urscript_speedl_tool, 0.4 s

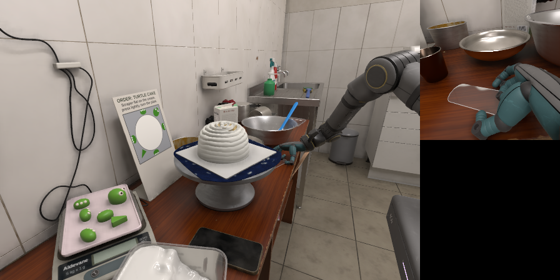R 249 381 747, -60 63 -50, -62 3 78, 31, tips 13 10 91, 14 69 91, 5 37 63. Base. Camera 1182, -1 35 94, 100 3 0

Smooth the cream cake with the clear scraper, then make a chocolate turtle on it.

speedl(in_tool([0.000, 0.000, 0.000, 0.00, 0.00, 0.00]), a=5)
rq_move(195)
set_thumb([0.000, 0.017, 0.001])
set_index([0.001, -0.008, 0.001])
set_middle([0.000, 0.000, -0.003])
set_base([0.000, 0.000, 0.000])
